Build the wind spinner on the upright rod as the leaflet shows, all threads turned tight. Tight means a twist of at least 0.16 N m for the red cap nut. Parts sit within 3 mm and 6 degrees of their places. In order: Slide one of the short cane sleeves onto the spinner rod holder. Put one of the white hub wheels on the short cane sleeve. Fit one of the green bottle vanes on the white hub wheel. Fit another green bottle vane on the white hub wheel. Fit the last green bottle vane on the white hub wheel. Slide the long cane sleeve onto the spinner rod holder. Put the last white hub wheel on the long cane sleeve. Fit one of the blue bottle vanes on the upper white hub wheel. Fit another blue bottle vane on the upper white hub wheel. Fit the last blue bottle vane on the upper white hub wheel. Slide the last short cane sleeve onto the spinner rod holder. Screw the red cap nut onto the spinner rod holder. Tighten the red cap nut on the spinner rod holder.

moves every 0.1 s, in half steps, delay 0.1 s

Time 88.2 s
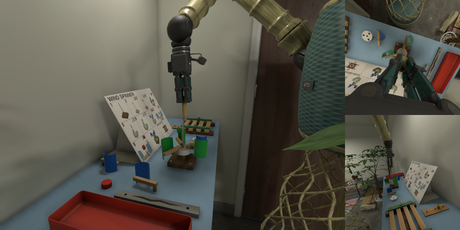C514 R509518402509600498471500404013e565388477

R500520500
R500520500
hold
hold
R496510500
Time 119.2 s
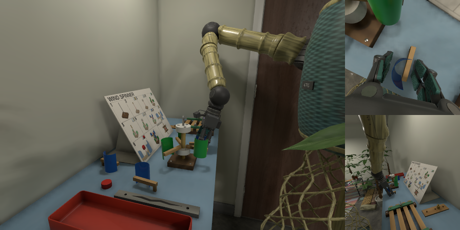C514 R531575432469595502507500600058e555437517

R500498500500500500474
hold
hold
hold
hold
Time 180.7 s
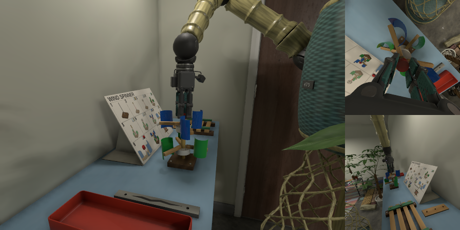C514 R508532402499600500504500400028e558397479

R502504500496612498500e520454431
R502504500498612498500
R502504500498612498500e523458419
R502504500498616500500e525462417
R502504500500614500500
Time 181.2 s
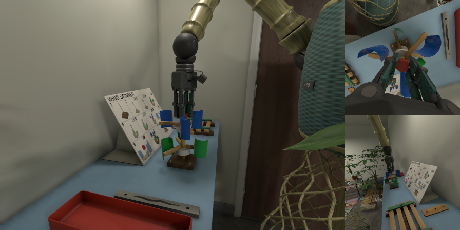C514 R508532402500600500414500449028e564385460

R502504500500614498500e525470407
R502506502500614498500
R502506502500612500500e523482411
R502506502500604500500
R502506502500588498500
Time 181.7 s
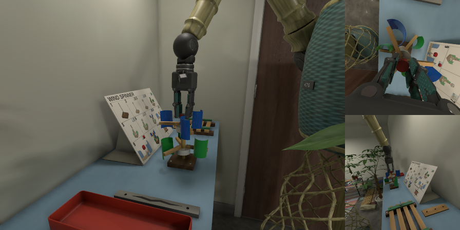C514 R509531402500600500415500552028e571377436

R502506502500578500500
R502506504500556500500e514500442
R502506504500526500500
hold
hold
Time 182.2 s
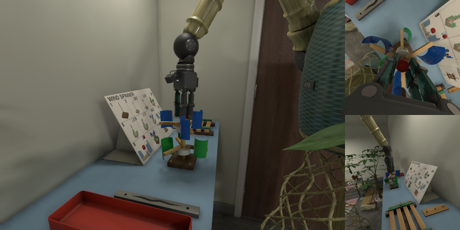C514 R509531401499600500459500591028e575376421

R502506504500498500510
hold
R500504502
R498498500500500500500
R500498498500490500500
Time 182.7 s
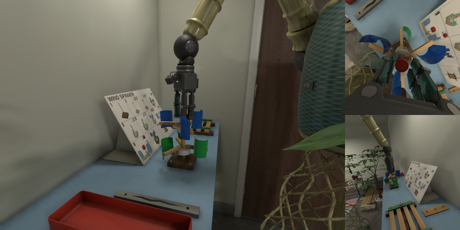C514 R509532402500600500459500591038e575376421

R502500498502448500500
R502500498502406500500
R500500500500388500500e475508585
R500500500502386500500e471514593
R500500500502386500500
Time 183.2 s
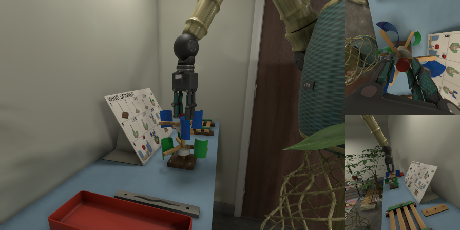C514 R509532402500600500415500553038e572377433

R500498498502388500500
R500498498500388500500e475530591
R500500498500388500500e473536595
R500500500502388502500e473542591
R500500500502388502500
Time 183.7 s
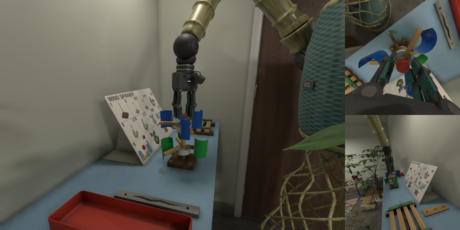C514 R509532402500600500414500450038e564384457

R500500498502386500500
R500498498502386500500e477550575
R500500500502386500500
R500500502500388502500e482554567
R500500500500390502500e482554561
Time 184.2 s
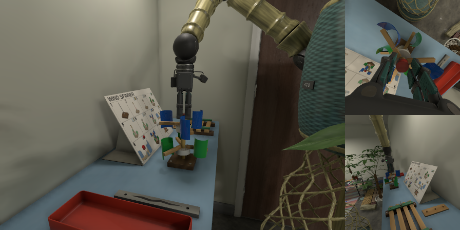C514 R509532402500600500504500400038e558396478

R502500498502392502500e484552551
R502500498502392502500
R500500500502394500500e487546540
R500500500502392500500e487548538
R500502500502392502500e489544534
